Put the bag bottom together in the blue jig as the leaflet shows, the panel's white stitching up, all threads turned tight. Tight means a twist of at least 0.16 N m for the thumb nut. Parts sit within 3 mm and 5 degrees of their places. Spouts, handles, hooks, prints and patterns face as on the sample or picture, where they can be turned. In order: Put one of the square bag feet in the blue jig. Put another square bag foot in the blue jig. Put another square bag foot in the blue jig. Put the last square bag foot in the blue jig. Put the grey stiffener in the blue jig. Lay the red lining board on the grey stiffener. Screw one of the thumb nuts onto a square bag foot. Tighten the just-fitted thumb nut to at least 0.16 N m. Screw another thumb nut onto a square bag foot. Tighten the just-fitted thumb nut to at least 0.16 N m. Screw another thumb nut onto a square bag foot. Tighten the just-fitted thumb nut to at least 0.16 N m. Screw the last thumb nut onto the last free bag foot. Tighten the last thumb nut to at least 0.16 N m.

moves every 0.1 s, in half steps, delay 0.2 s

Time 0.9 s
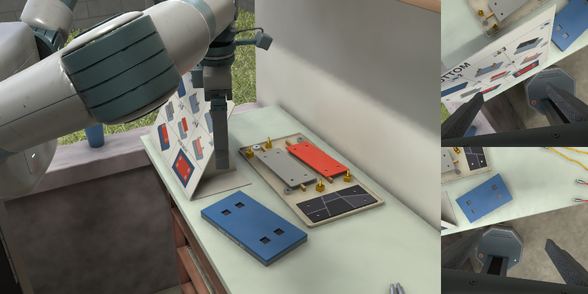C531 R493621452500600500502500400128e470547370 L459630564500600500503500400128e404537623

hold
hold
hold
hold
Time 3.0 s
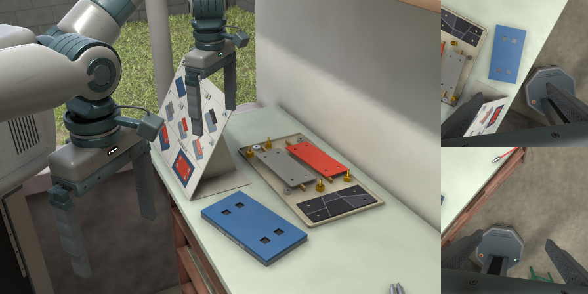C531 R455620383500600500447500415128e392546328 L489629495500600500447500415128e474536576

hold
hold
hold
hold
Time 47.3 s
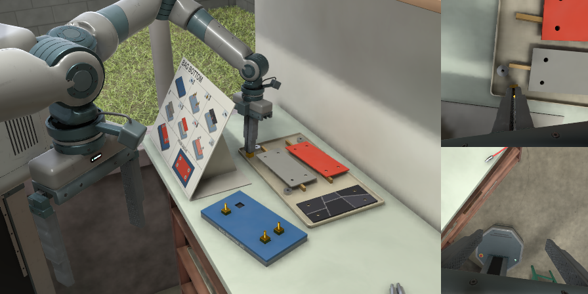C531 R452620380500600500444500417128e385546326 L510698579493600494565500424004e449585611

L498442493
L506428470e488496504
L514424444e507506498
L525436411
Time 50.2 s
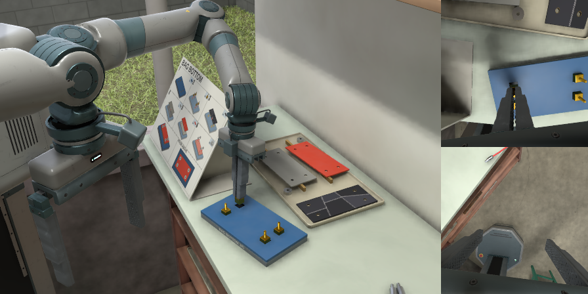C531 R452620380500600500444500417128e386546327 L501692510493600494564499423004e480598591

L497516501
L497516501
L496514499
hold
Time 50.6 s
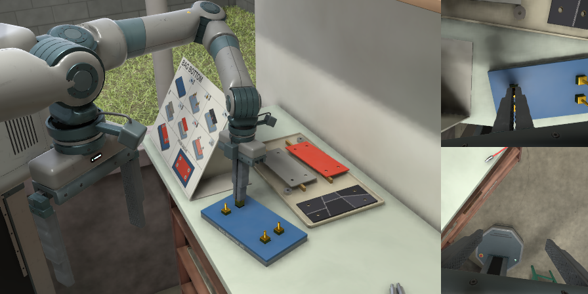C531 R452620380500600500444500417128e386546327 L501694511493600494564500423004e481599591

hold
hold
hold
L497498501503500499512
hold
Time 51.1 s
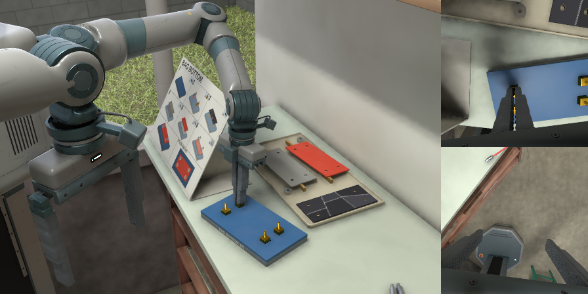C531 R452620380500600500444500417128e386546327 L500696510493600494564500423004e481600590

hold
L498498499500500500500
L498492499
L498480499
L498466499500510500500
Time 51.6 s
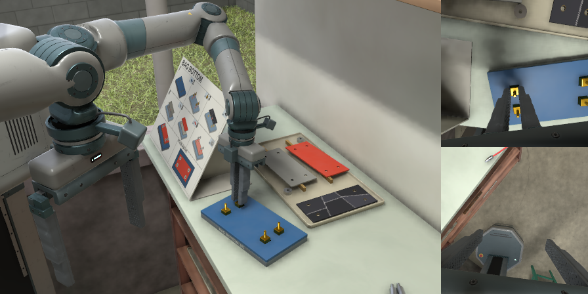C531 R452620380500600500444500417128e386546327 L500696511493600495564501423016e481600590

L500458500500528500500
L508456501500556500500
L522460503500586500500
L543466504500610500500
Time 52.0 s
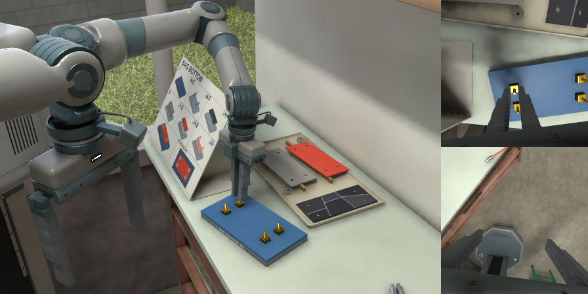C531 R452620380500600500444500417128e386546327 L501692511493600495561501421016e481599591

L566472505500622500500e531502470
L587480506500626500500e538500462
L601486508500628500500
L607492508502628501540
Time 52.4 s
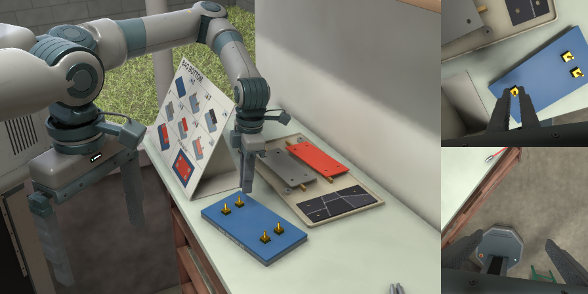C531 R452620380500600500444500417128e386546327 L506687511492600499513500401016e483599589

L604494509502628501540
L603496507500628500540
L603496507498630499511
L604498505496630499500
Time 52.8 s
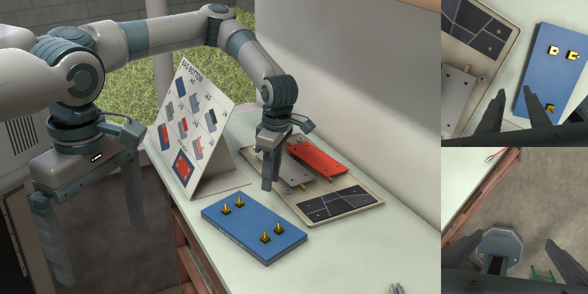C531 R452620380500600500444500417128e386546327 L523685512492600505447500415052e489599582

L606498506494628498500
L606500504494624500500e531500458
L608502504494624500500e532502454
L604508503494622500500
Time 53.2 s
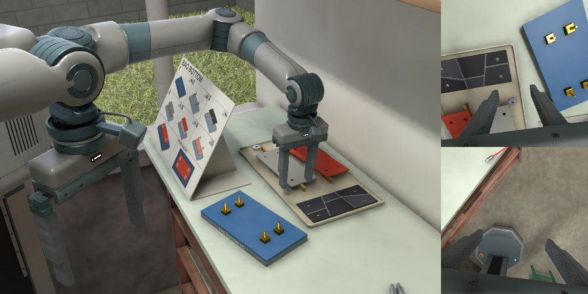C531 R452620380500600500444500417128e385546327 L540685513496600507405498470063e494600576

L594516504494624500500
L579528503494622500500
L561540501494622500500
L542544501494614500500
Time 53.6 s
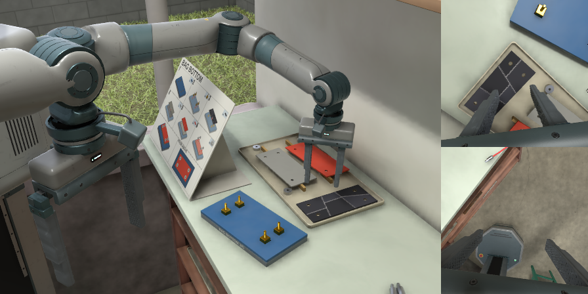C531 R452620380500600500444500417128e385546327 L556687514499600505407497536063e498601570

L523542499494594498500
L510532501496566499500
L503518499498538499500
hold
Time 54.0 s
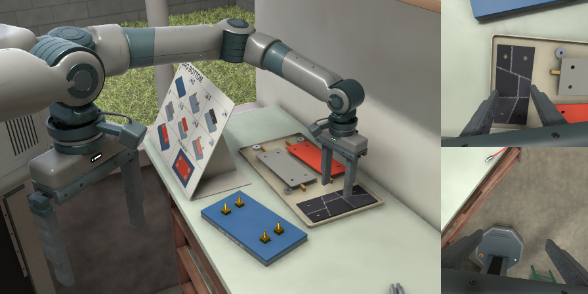C531 R452620380500600500444500417128e385546327 L565693514499600502446498584063e501605565

hold
hold
hold
L496506499
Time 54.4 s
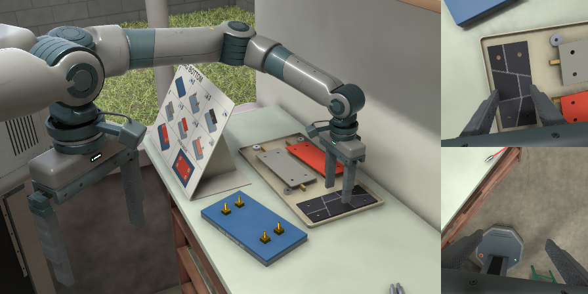C531 R452620380500600500444500417128e385546327 L566696514500600501460499592063e501606564

L496516499498500499500e505502491
L498526499
L498530499
L498526499
L497520501
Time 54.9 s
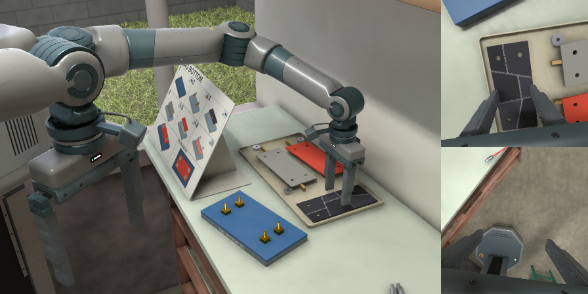C531 R452620380500600500444500417128e385546327 L566698514500600500460499592063e501606564

L497510503
L496504507
L493500508
L492498510
